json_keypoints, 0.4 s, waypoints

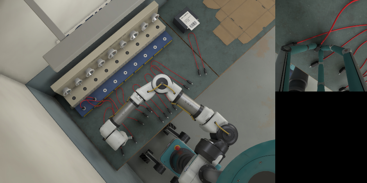R 445 133 23, -1 -9 -100, 19 -98 8, 9, tips 0 -22 200, 5 2 200, -5 2 201. Base. Camera 381 68 1525, 12 -13 -98, -76 -64 0
{"arm": {"points": [446.8, 143.0, 142.6, 442.6, 146.7, 21.9, 448.0, 118.6, 24.3], "thumb": [0.0, -21.5, 199.6], "index": [5.1, 2.3, 200.1], "middle": [-4.7, 2.2, 200.5]}, "base": [0.0, 0.0, 0.000]}

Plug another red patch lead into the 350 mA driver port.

{"arm": {"points": [445.7, 134.1, 163.6, 445.4, 165.9, 40.9, 461.8, 86.3, 47.3], "thumb": [0.0, 16.4, 182.7], "index": [-40.4, -23.2, 167.8], "middle": [41.9, -24.2, 167.2]}}
